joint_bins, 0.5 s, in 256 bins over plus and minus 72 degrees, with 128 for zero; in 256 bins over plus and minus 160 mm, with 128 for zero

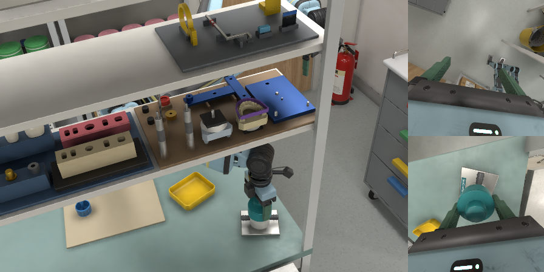R joints 146 16 -125 56 -54 83 141, 651 -187 83, -1 0 -100, 93 -36 -1, 72. L joints 36 109 14 110 115 -100 24, 377 467 164, 0 0 -100, 0 -100 0, 110. Torso joints 354. Base. Camera 1254 -899 1161, -58 50 -64, 69 72 -7

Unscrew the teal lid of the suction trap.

122 131 142 127 116 135 28 143 128 128 128 128 128 128 128 255 128 128 128 128
